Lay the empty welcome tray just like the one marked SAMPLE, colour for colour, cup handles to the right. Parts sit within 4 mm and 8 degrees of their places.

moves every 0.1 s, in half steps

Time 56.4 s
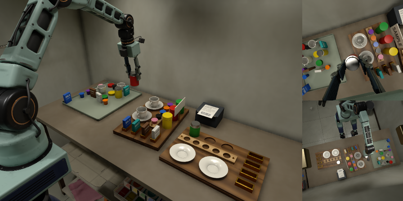C529 R474599504511598514580499440047e421501425

R584500432
R584500432e533492478
R583498434
R583500434498500499500
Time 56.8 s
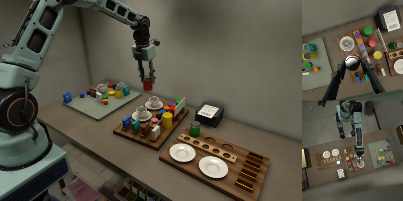C529 R495599488511598514580499440047e429498419

R586500433
R586500433
R584500432
R583500434
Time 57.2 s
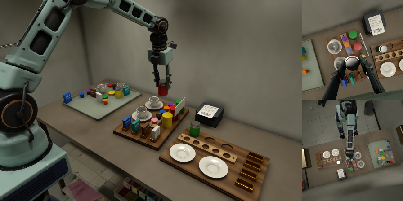C529 R513599473511598513580499440047e438498414

R586500433
R586500433
R584498432
R584500432
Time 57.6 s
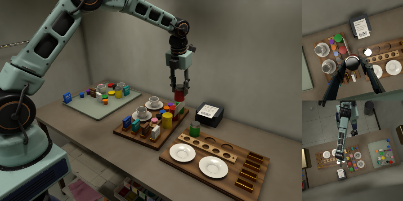C529 R532599458511599513580499440047e449501409

R586504433
R582512435
R581524437
R578538440e554546485
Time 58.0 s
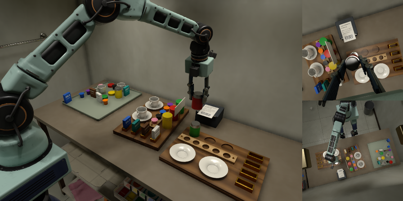C529 R550603443511599513580499440047e461509404

R571560445e554554488
R559576453e551556488
R545590464e544558490
R533594475e538556495
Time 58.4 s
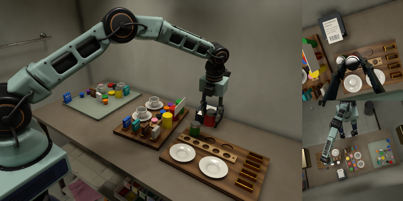C529 R561621434510599513580499440047e473521401

R520590488e527550499
R511578493e519540502
R504556498
R501534498
